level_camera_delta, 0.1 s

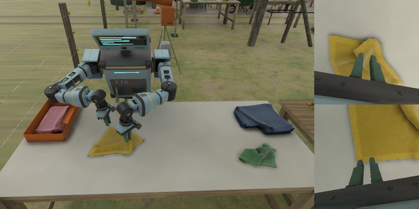R -309 858 981, 14 99 0, -21 3 -98, 15. L -161 840 821, 1 100 -2, -67 -1 -74, 16. Base. Camera 931, 1 58 81, 100 -1 0

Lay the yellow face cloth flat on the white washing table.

R504504501 L494507494499515499500 B500500500
